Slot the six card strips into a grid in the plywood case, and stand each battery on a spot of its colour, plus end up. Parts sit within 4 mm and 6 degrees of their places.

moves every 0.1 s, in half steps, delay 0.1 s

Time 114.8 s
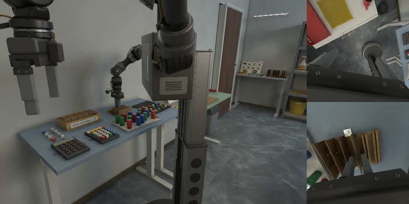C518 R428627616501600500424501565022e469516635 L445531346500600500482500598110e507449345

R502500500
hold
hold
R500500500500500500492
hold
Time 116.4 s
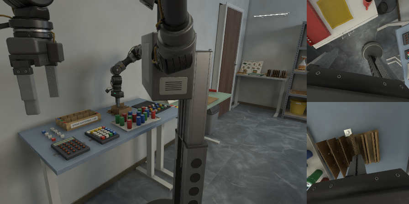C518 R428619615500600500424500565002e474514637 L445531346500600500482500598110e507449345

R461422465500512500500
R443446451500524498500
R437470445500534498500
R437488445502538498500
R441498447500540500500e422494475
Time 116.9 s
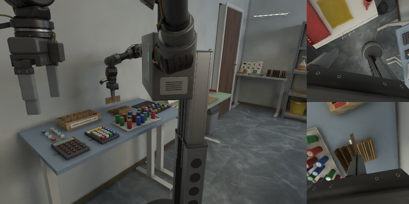C518 R417605606500600500437500577002e463513633 L445531346500600500482500598110e507449345

R443500449500540500500e424494471
R445498449500540502500e430490471
R445500449500540500500e435498465
R441498449500542500500e435498463
R441500449500542500500e433500461
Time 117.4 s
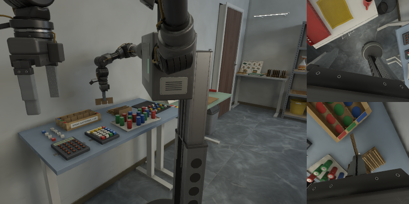C518 R403604593500600500466500594002e446512625 L445531346500600500482500598110e507449345

R443500449500540500500
R445500449500540502500
R445500449500540502500
R443500449500542500500
R443498449500540500500
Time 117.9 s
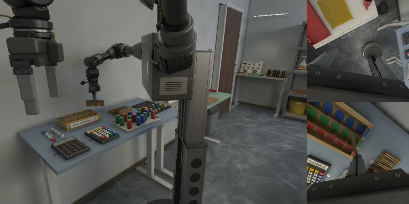C518 R390605580500600500500500600002e432512614 L445531346500600500482500598110e507449345

R441498449500540500500
R443500451500540500500
R445500449500540500500e449492441
R445500451500540502500e451488441
R443498449500540502500
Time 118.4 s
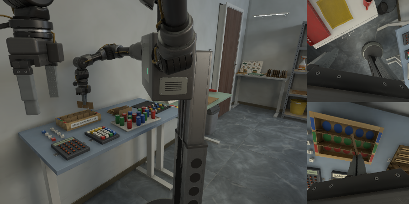C518 R376605568500600500534500594002e419512600 L445531346500600500482500598110e507449345

R443500449500542500500
R439504445500538500500
R431512441500534500500
R437522445500524500500
R455530459
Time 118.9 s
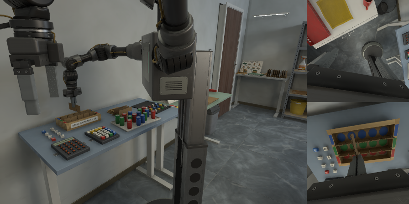C518 R361606554500600499562500578002e408515580 L445531346500600500482500598110e507449345

R476528478502504502500
R490516492
hold
hold
hold
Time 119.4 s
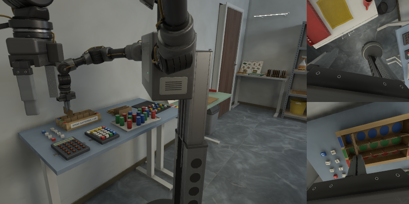C518 R356610550500600500565500576002e406518575 L445531346500600500482500598110e507449345

R500510500
R502522500
R502534500
R500538502
R500544502
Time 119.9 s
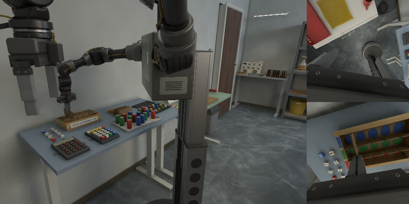C518 R356615550500600500565500576002e406522574 L445531346500600500482500598110e507449345

R500544500
R500542500
R500536500
R500522500
hold
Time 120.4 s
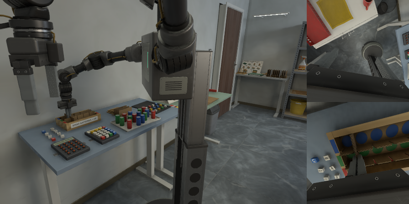C518 R356625550500600500565500576002e406528571 L445531346500600500482500598110e507449345

hold
hold
R500502500500500500520
hold
hold
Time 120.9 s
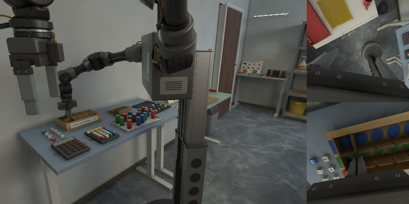C518 R356626550500600500565500576018e406528570 L445531346500600500482500598110e507449345

hold
R500486500
R500462500
R508436506500498500500
R522424516500492500500
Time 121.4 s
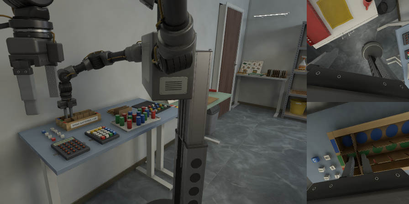C518 R356619550500600500565500576022e406524573 L445531346500600500482500598110e507449345

R542434531500482500500e521444570
R557452543500470500500e533456583
R569474551500462498500e539470583
R569488553500458498500
R567496551498456498500
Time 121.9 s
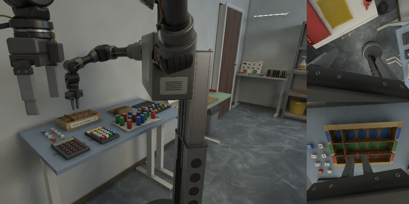C518 R369609560500600500544500590022e414514592 L445531346500600500482500598110e507449345

R567500551500458500500
R565500549500458500500
R567500549500458500500
R567500549500458498500
R567502551500458498500
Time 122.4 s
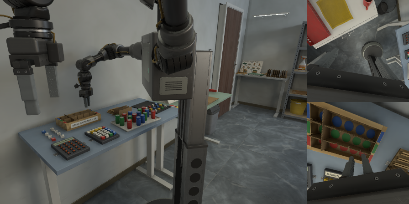C518 R386609573499600500509500600022e426513609 L445531346500600500482500598110e507449345

R567500551500458498500
R565500549500458500500
R565500549500458500500
R565500549500460500500
R567500549500460500500
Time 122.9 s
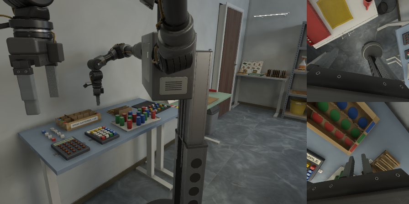C518 R401609585500600500473500596022e441512622 L445531346500600500482500598110e507449345

R567500549500458500500
R567500551500458498500
R565500549500458498500
R565500549500458500500
R569502551500458500500
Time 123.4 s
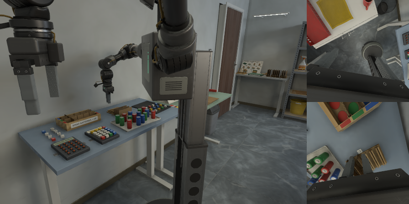C518 R418609598500600500441500581022e460513632 L445531346500600500482500598110e507449345

R573510553500462500500
R577522557500468500500
R567534551500478500500
R541542533
R518538514
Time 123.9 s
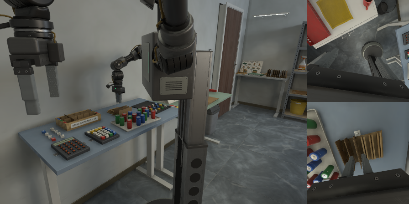C518 R433615610500600500424500565022e478514637 L445531347500600500482500598110e507449345

R504522504
hold
hold
hold
hold
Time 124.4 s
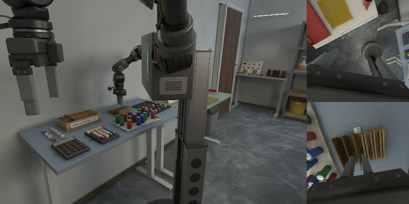C518 R434618610500600500424500565022e477514637 L445531346500600500482500598110e507449345

hold
R500520500
R500542500
R500552500
R500546500
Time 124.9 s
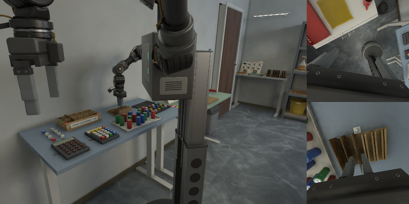C518 R434624610500600500424500565022e474515636 L445531346500600500482500598110e507449345

R500528500
hold
R500500500
hold
hold
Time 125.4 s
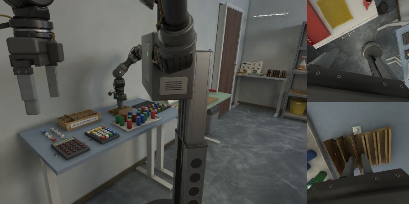C518 R434627611500600500424500565022e471516636 L445531346500600500482500598110e507449345

R500500500500498500492
hold
hold
R500500500500500500494
hold
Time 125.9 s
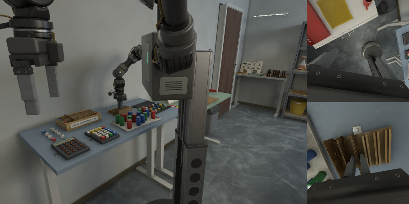C518 R434628611500600500424500565006e471516636 L445531346500600500482500598110e507449345

R500500500500500500497
hold
hold
R500486500
R500464500500500500497
R498436498
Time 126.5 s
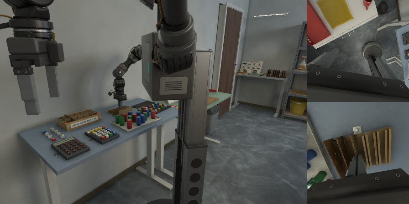C518 R434626611500600500424500565002e473515636 L445531346500600500482500598110e507449345

R496414496
R482408486500506500500
R462422473500516498500
R445448461500526498500
R437470457500534498500
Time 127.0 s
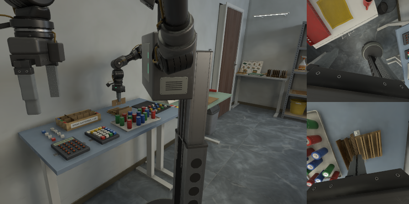C518 R429607607499600500428500570002e474513636 L445531346500600500482500598110e507449345

R439488457500538498500
R443496459500540500500
R447498461500540500500
R447498461500540502500e432496475
R447500459500540500500
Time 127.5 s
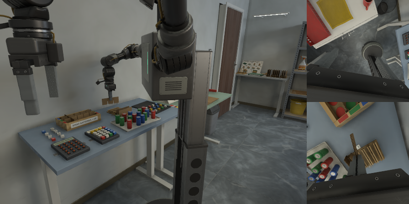C518 R415605597500600500454500589002e457513631 L445531346500600500482500598110e507449345

R445500459500540500500
R445500461500540500500
R445500461500540500500
R445500459500540500500
R445500461500540500500
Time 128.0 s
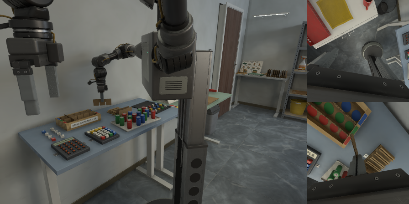C518 R402605587500600500487500599002e442513622 L445531346500600500482500598110e507449345

R445498461500540502500e443498461
R445498461500540502500e449496461
R445498461500540502500
R445500461500540500500
R445500461500540500500
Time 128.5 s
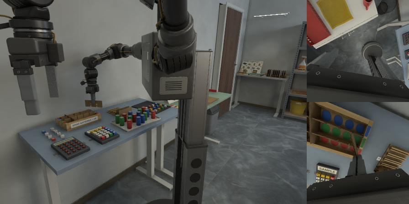C518 R388604577500600500521500598002e430513612 L445531346500600500482500598110e507449345

R447500461500540500500
R447500459500540500500e453496449
R445500459500540500500e455490445
R439504457500538500500e451494437
R433510453500534500500
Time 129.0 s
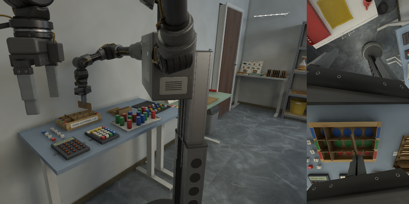C518 R375605567500600499553500585002e418513599 L445531346500600500482500598110e507449345

R439522455502526500500
R455532467
R476528484
R492516496500500502500
hold
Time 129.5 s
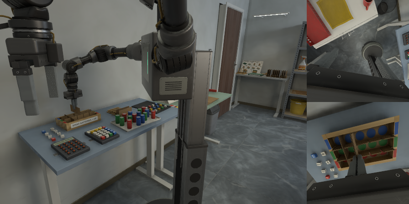C518 R364610559501600500565499576002e411517587 L445532346500600500482500598110e507449345

hold
hold
R500512498
R500524498
R500534500
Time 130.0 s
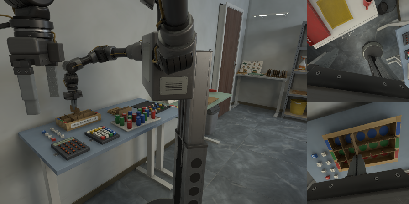C518 R364612558500600500565500576002e411518587 L445531346500600500482500598110e507449345

R500538500
R500542500
R502546500
R500542500
R500536500
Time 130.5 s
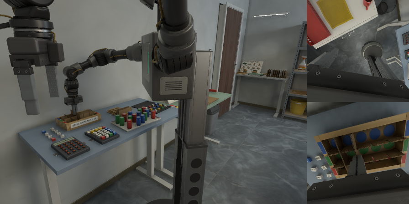C518 R364622559500600500565500576002e411524584 L445531346500600500482500598110e507449345

R498522500
R500510500
hold
hold
hold
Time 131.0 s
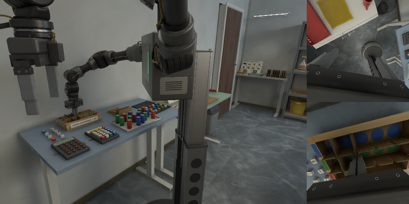C518 R364625558500600500565500576002e411526583 L445531346500600500482500598110e507449345

R500502500500500500520
hold
hold
hold
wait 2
R502484500
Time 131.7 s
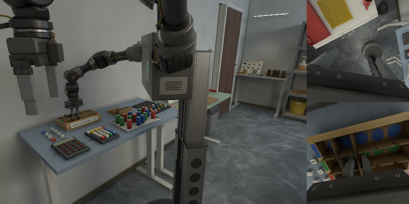C518 R364626558500600500565500576022e411526583 L445531346500600500482500598110e507449345

R500462500
R508438504500496500500
R522428512500490500500
R540432525500480500500
R555452535500470500500
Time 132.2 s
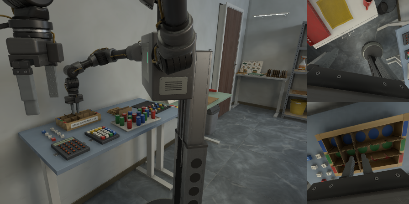C518 R366614560500600500561500579022e414518591 L445531346500600500482500598110e507449345

R565474539500462498500e543472565
R567490539500458498500e541478559
R563496537500458498500
R563498539500458500500
R565500539500460500500
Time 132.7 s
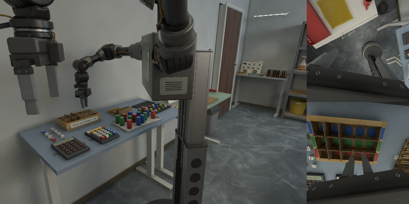C518 R381609569500600500533500595022e424513606 L445531346500600500482500598110e507449345

R565500539500460500500
R565500539500458498500
R565500539500458498500
R563500537500458500500
R563500537500460500500
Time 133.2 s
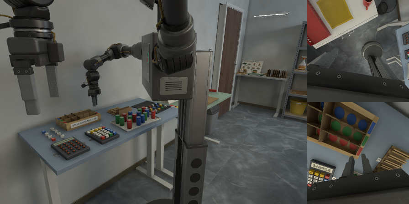C518 R397609579500600500498500600022e437513619 L445531346500600500482500598110e507449345

R563500537500460500500
R565500539500460500500
R565500539500458498500
R565500539500458498500
R565500537500458500500
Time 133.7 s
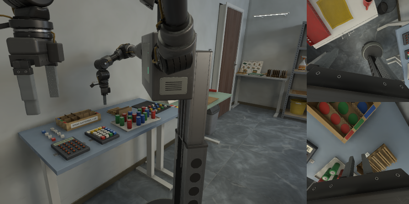C518 R413609589500600500463500593022e452513628 L445531346500600500482500598110e507449345

R565500537500460500500
R563502537500460500500
R565502539500458498500
R569510541500462500500
R575522545500466500500
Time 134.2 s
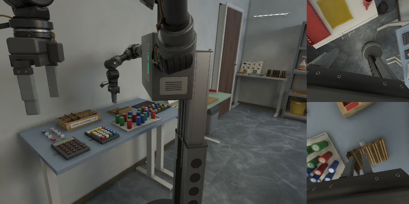C518 R428609598500600500433500575022e471514636 L445531346500600500482500598110e507449345

R567534539500476500500
R544542527
R520538512
hold
R500506500
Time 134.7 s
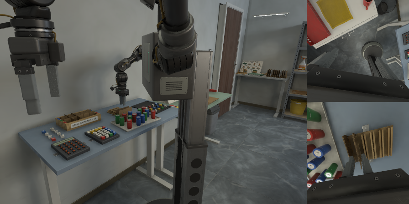C518 R440617606500600500424500565022e479514638 L445531346500600500482500598110e507449345

hold
hold
hold
hold
R498520500
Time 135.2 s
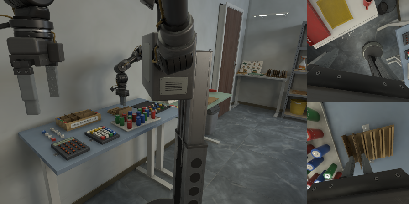C518 R440617606500600500424500565022e479514638 L445531346500600500482500598110e507449345

R498542500
R500552500
R500546500
R500528500
hold
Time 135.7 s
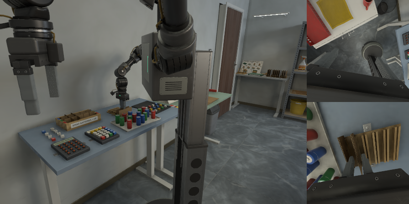C518 R440627605500600500424500565022e473516636 L445531346500600500482500598110e507449345

hold
hold
hold
R500500500500500500492
hold
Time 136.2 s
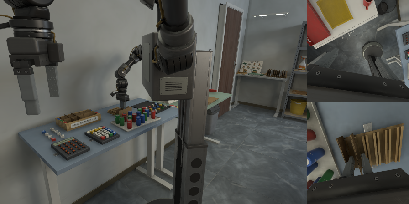C518 R440627605500600500424500565022e473516636 L445531346500600500482500598110e507449345

hold
R500500500500500500494
hold
R500500500500500500497
hold
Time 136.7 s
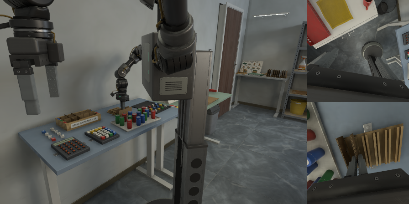C518 R440627605500600500424500565003e473516636 L445531346500600500482500598110e507449345

hold
R500496500
R500478500500500500497
R500452500
R498424498
R492408494500502500500
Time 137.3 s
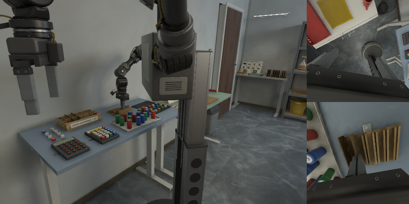C518 R440622606500600500424500565002e478514637 L445531346500600500482500598110e507449345

R472414484500510498500
R452436475500520498500
R440460469500530498500
R438478469500536498500
R444492471500540500500
